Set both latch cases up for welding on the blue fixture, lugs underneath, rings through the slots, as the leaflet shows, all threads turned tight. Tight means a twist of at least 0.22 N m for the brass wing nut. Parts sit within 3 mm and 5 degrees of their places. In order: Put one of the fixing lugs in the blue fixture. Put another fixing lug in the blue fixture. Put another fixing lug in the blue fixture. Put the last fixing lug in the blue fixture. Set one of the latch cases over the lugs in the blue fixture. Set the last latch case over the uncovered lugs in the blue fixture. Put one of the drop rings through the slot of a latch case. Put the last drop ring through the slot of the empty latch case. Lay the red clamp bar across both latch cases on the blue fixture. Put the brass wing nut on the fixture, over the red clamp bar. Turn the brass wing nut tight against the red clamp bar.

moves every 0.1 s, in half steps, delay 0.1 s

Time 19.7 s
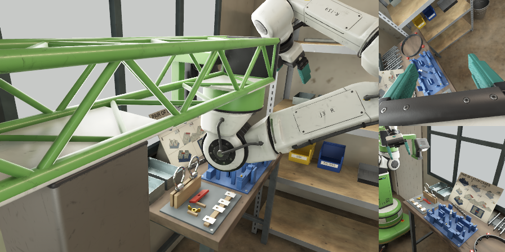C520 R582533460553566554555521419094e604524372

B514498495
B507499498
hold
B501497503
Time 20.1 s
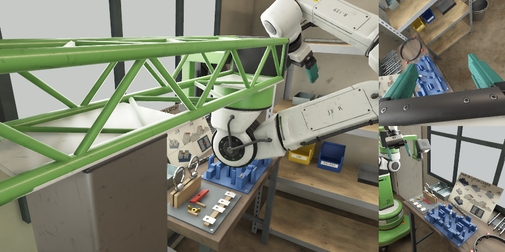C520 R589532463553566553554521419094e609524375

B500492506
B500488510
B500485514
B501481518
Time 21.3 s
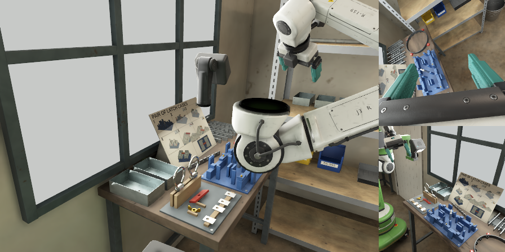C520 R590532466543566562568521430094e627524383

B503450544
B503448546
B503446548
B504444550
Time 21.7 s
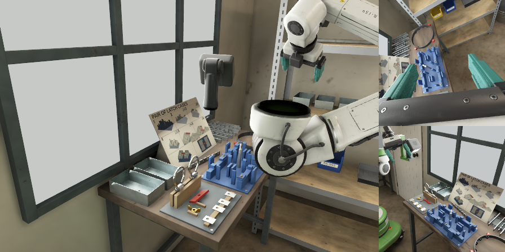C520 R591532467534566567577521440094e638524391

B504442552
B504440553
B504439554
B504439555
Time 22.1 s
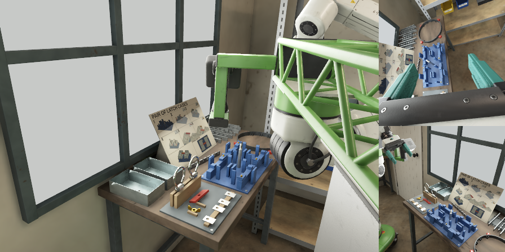C520 R592532470523566572586521453094e651524402

B504438556
B504437556
B504437556
B504437556
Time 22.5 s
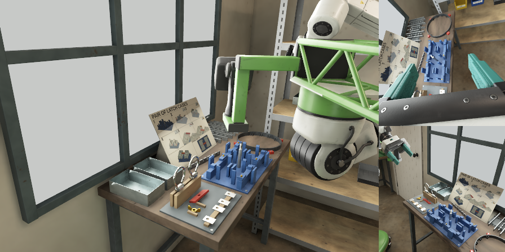C520 R593532473510566574593521469094e662524416

B504437556
B504438556
B505439555
B504440554
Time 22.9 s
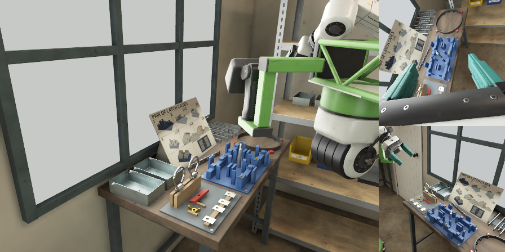C520 R592532476497566575597521485094e671524431

B504441552
B504442551
B503444549
B503447547
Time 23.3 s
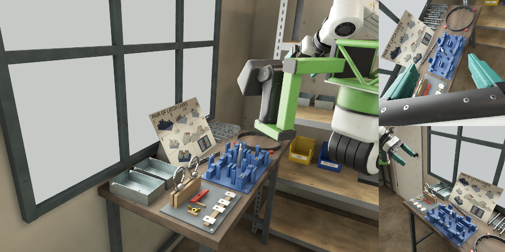C520 R592532478485566574598521501094e677524448

B503450546
B503452544
B502454541
B502457538
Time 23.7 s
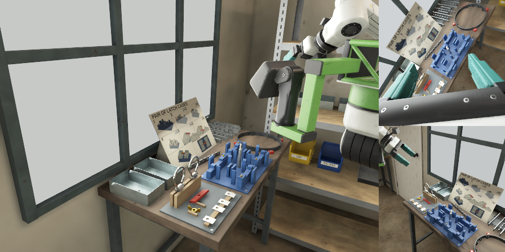C520 R591532481473566570596521517094e679524465

B502460535
B502464532
B502467529
B501471526
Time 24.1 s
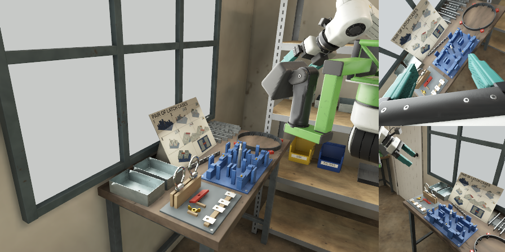C520 R590532482466566567594521527094e680524476

B501475523
B501478519
B500482516
B500486512
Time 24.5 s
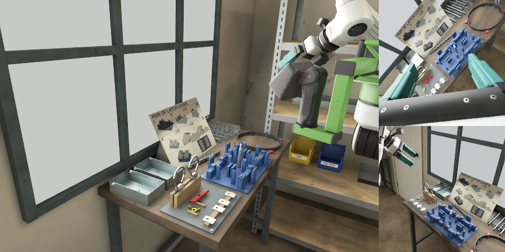C520 R589532483462566565592521533094e679524481

B500490509
B500494505
hold
hold
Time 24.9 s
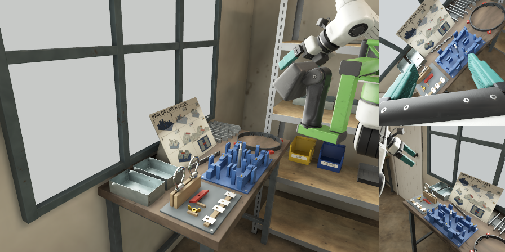C520 R589532483460566564591521535094e679524484

R490510497
R479526493500498498500
R459548489500494498500
R443564485500492498500
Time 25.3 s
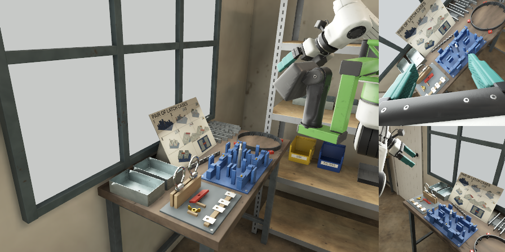C520 R587535483460566563591521536094e678523485

R432576480500492496500
R430580477500492496500e424486531
R430582479500490496500e403510549
R428582479498490498500e393520551
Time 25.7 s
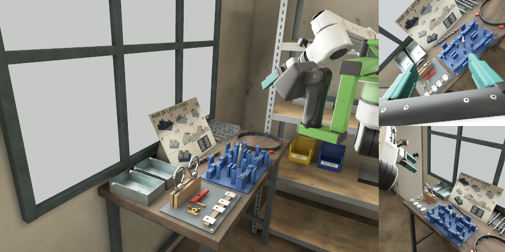C520 R574550479458567561589518541094e665520490

R428582479499490496500e383532550
R428582477500490496500e386530538
R428584477500490496500e392522523
R433582474500490496493e402518514
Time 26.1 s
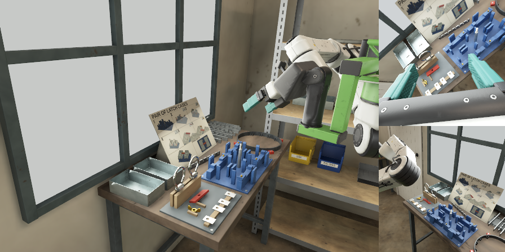C520 R558568475456568558587516547094e641526500

R441584469500488496500e404524510
R448586461501484494484
R457588456501482494500
R462592451499480492480
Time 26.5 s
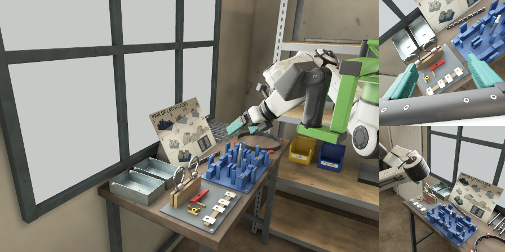C520 R545587468453570554583513555089e620531502

R464592447499480492500
R464592447499480492490
R464592447501480492500
R464592447501480492490
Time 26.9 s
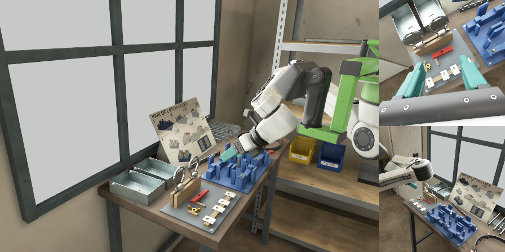C520 R537607458450573547574508566061e601541501

R466592447499480492500e427558475
R466592449499482492491
R466592449499482492500
R469590454501480492497
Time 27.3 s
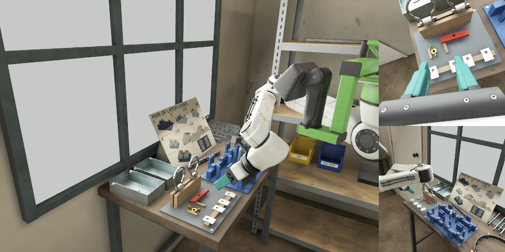C520 R529627447448575540565504576043e585554497

R476582465501482494500
R485570476500488496500
R494550487499492496500e487526492
R499532496e494510497
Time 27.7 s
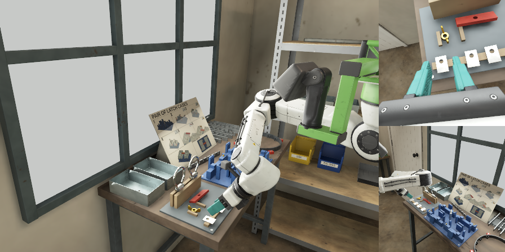C520 R524645439447578535555500583040e576567492

R500514500500498500500e498504500
hold
hold
hold
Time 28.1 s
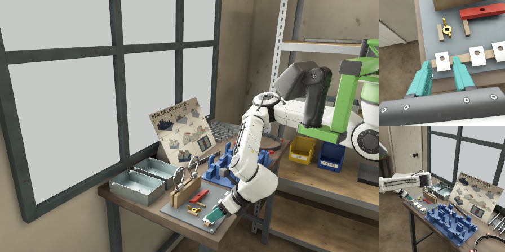C520 R524649438447578533553500585040e575569492

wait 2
R500502500
R500506500
R498514502
R496518503
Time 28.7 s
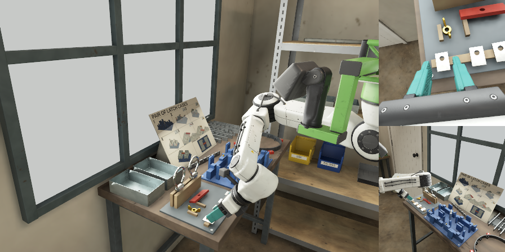C520 R524650438447578533553500585040e575569492

R496520503498498500500
R496518503
R498514504
R498510502
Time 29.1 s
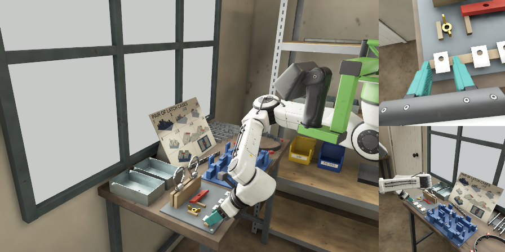C520 R523654439447579532553501585040e576572492

hold
hold
R500500498500500500460
hold
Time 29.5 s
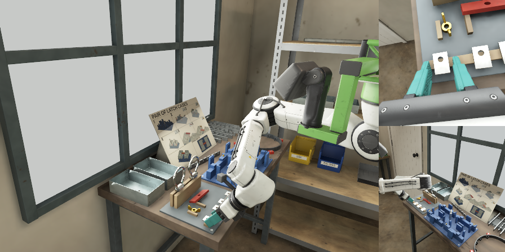C520 R522655440447579532553500585040e576573492

hold
hold
hold
hold
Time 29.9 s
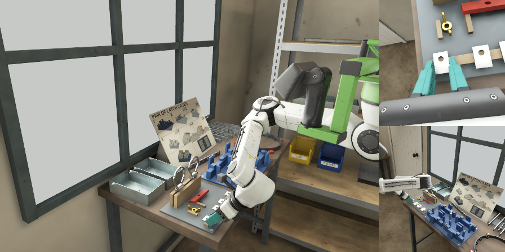C520 R522655439447579532553500585027e576573492

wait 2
Re507512505
Re521538511
Re533562514
Re539572513
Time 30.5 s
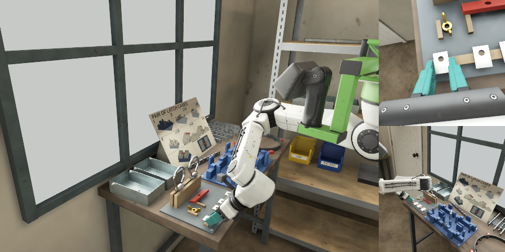C520 R522655439447579532553500585027e578576493

Re539572509
Re540572505
Re538572499
Re537570494
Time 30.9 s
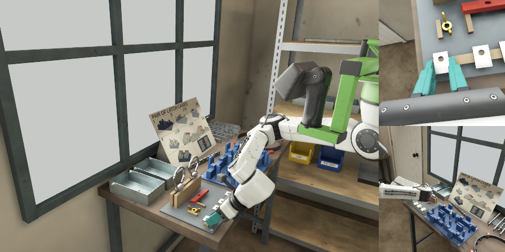C520 R522655439447579532553501585027e588595495

Re537570490
R500494502e529552491
R502486502500498500500e516518500
R505472509500490500500
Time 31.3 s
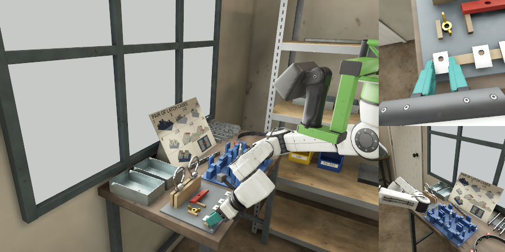C520 R522654440447579532553500585027e594605494

R510458517500482500500
R515446528500474500500
R520442535500466500500
R523440539500462500500
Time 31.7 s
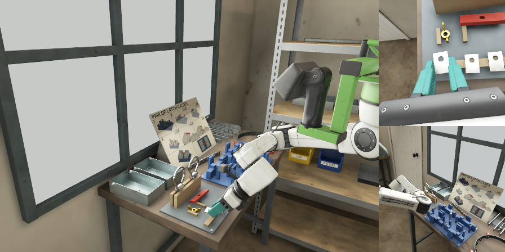C520 R524646443444579526542500591027e600598499

R523438539500462500500
R525444541500462500500
R527456544498460500500
R528472548498460500500
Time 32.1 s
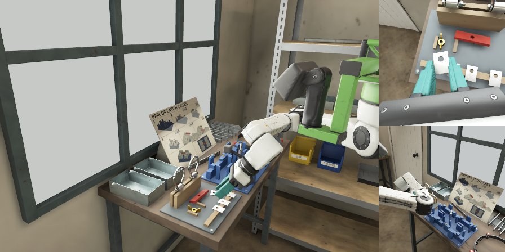C520 R530633453439579508512500599027e625579509

R530484552500460500500
R534494554500460500500
R536498555500460500500
R534500554500462500500
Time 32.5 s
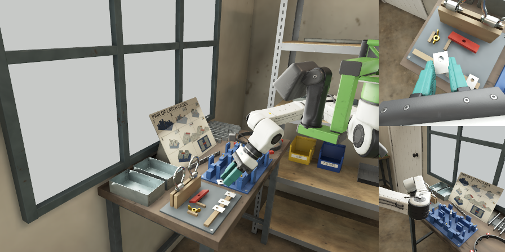C520 R537630464440579489483500599027e646569509

R533500556500462500500
R535500557500460500500
R536500555500460500500
R536498553500460502500
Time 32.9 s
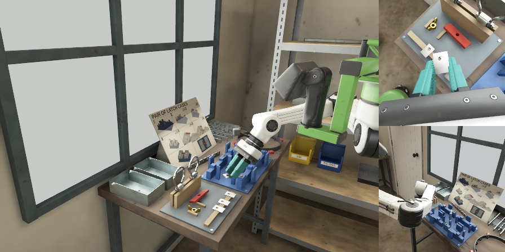C520 R544630474444579475460500591027e656571507

R536498553500460502500
R538502555500460500500
R538506555500460500500
R538512555500460500500
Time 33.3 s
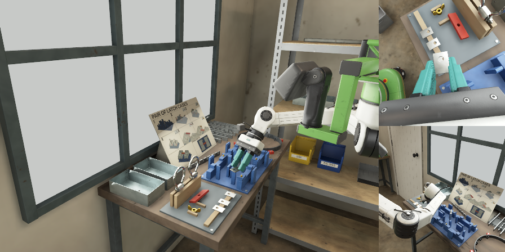C520 R551630486453579460435500576027e661580505

R536520553500462500500
R529522542500470498500
R521520529502480498500
R510512515502488500500
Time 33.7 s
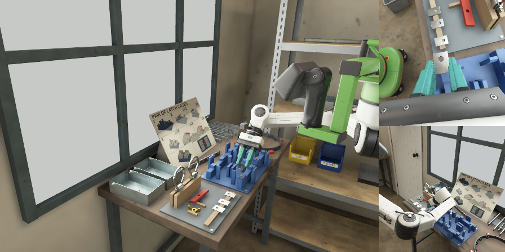C520 R559634498466579448417501555027e658584505

hold
hold
R500500500
R500508500
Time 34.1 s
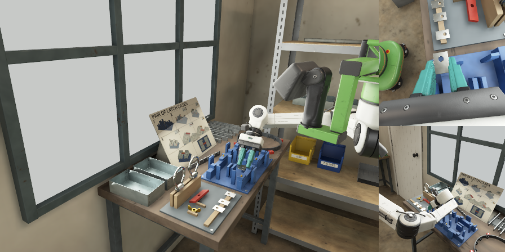C520 R560635499468579447415500552027e658584505

R500518500
R500528500
R500534500
R500532500
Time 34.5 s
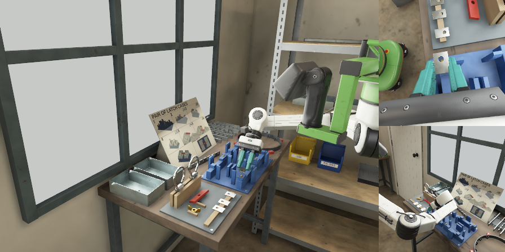C520 R560639499468579447415500552027e657586505

R502524500
R502516500
R500508500500500500510
R500502500500500500506
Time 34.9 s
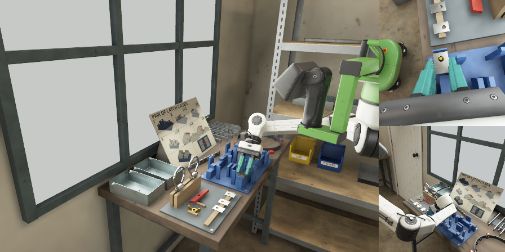C520 R560644499468579447415500552027e657589504

R500500500
hold
hold
hold
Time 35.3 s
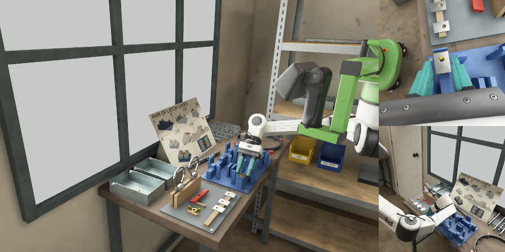C520 R560645499468579447415500552033e657589504

hold
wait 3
R502492502
R503484506500502500500
R502474502500508500500
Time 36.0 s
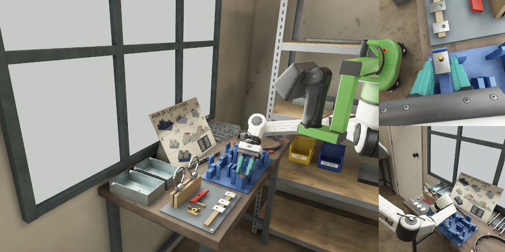C520 R560644499468579447415500552033e657589504

R497468492500514500500
R487466474500522500500
R477468461500530500500
R472470452500536500500
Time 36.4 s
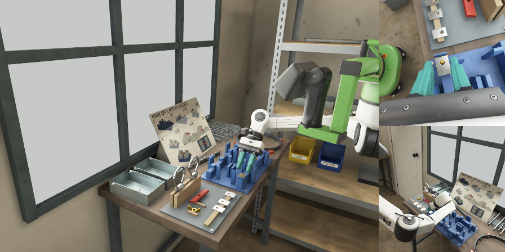C520 R559638498463579451421500561033e660586504

R470474452500538500500
R471484454500538500500
R473492456500538500503
R475496459500538500500
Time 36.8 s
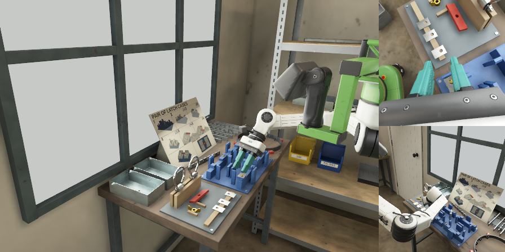C520 R553633488451579463440500580033e664581503

R475498459500538500500
R475500459500538500500
R477500459500538500504
R477498459500538500500
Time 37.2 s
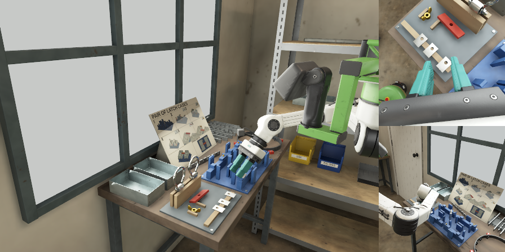C520 R548633479443579478464500593036e661573505

R479498459498538500500
R479500461498538500500
R477500461500538500500
R477500461500538500503e432534512
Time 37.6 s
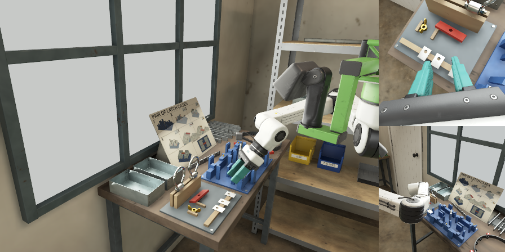C520 R543633470439579494490500600037e651567508

R478500463500540500500
R480510465500540500500
R482520466500540500500
R484536470500538500500
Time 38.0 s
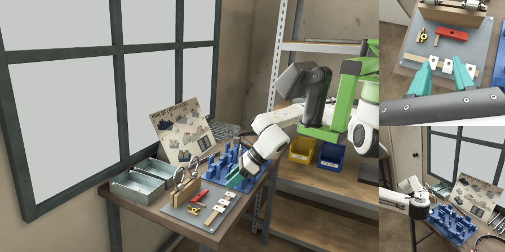C520 R538634462440579511518500598040e635576510

R487548472500538500500
R489556474500536500500
R491552477502534500500
R494540485502526500500e446544477
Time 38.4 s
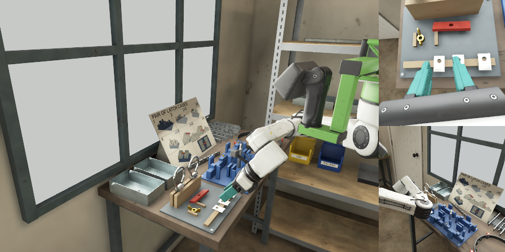C520 R535645455445579528547501588040e614595505

R497526490500516500500
R499512496500508500500
hold
hold
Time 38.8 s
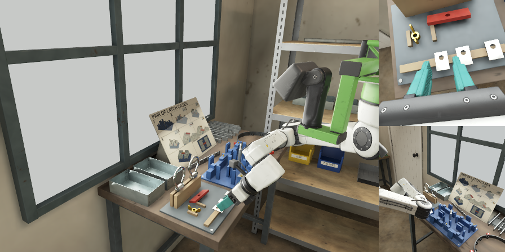C520 R534650454449579535556501583040e610599503

hold
R500502500
R498504502
R496510501500498498500
R496516503
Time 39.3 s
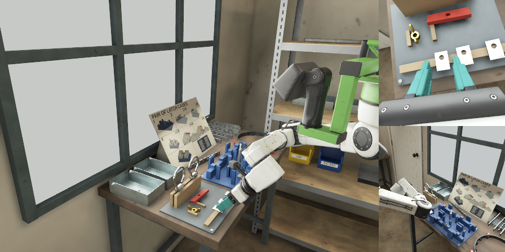C520 R534650454449579535556500583040e610599502

R496518503
R496516503
R496512501
R496508501
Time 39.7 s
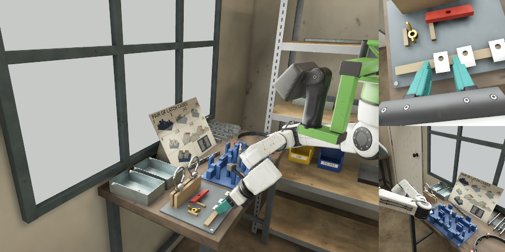C520 R532654454449579534556500583040e610600502

hold
hold
R500500500500498500460
hold
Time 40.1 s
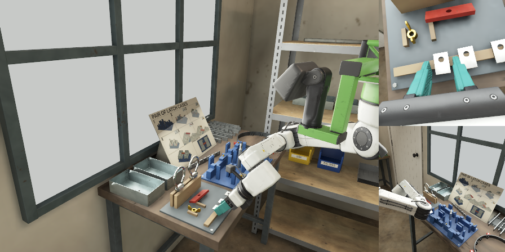C520 R532655455449579534555500583040e610600502

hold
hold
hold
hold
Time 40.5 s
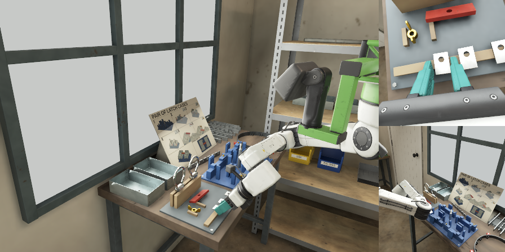C520 R532655455449579534555500584028e611600502

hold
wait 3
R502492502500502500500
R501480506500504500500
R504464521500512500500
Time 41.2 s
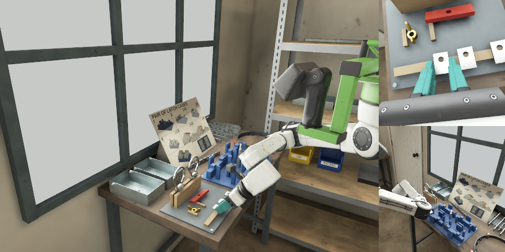C520 R532654455449579534556500583027e611600502

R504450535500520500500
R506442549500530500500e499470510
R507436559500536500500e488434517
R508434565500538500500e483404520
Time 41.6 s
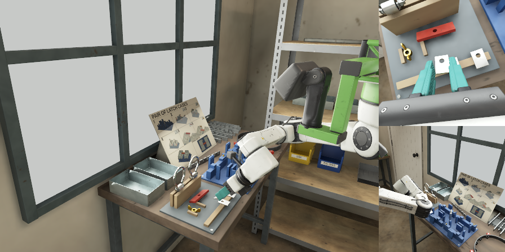C520 R533643463456579542569500572028e611596504

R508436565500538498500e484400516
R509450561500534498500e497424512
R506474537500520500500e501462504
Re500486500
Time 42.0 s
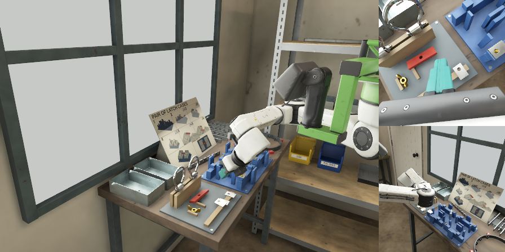C520 R535631476468579552585500553000e609577507

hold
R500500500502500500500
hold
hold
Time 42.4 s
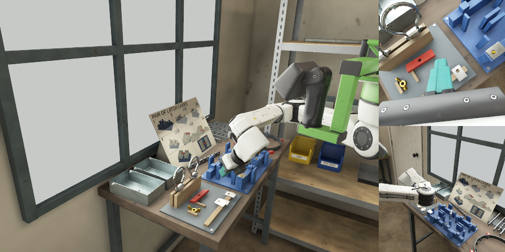C520 R535631477468579553586500552000e609575507

R500502498496498498510
R499506494493498493512
R497512490488496486500
R496518483484492480520
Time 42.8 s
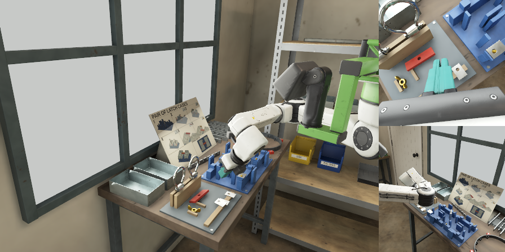C520 R535632476471582549585499553007e609576507

R496522483481490475500
R496522481479490475511
R496522481477490475500
R496522479477490473507
